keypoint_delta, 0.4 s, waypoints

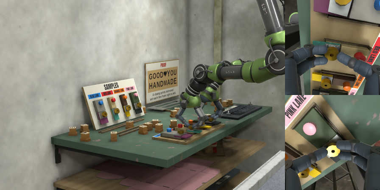R 300 401 1794, 5 100 2, 94 -5 33, 16, tips 0 -17 128, 12 15 129, -12 17 130. L 197 400 1647, 4 100 -3, -85 5 52, 16, tips 0 17 128, 12 -17 131, -12 -15 130. Base. Camera 435, 0 16 99, 100 1 0

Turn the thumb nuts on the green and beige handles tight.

R500498499497501493501500508t500499500i500501500m500501500 L499498499495501498508500504t500501500i500499500m500499500
